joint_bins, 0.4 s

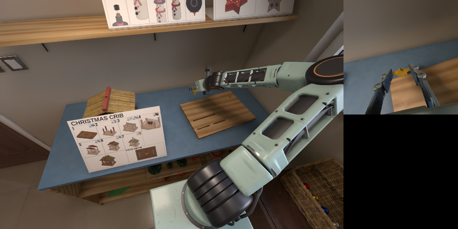R joints 74 61 62 113 -121 21 -115, 625 -200 180, 70 2 -72, 4 -100 1, 55. Torso joints 436. Base. Head -14 51. Camera -7 117 766, 61 -15 -78, -24 -97 0

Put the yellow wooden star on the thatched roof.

102 125 159 156 118 187 178 84 127 128 128 128 128 128
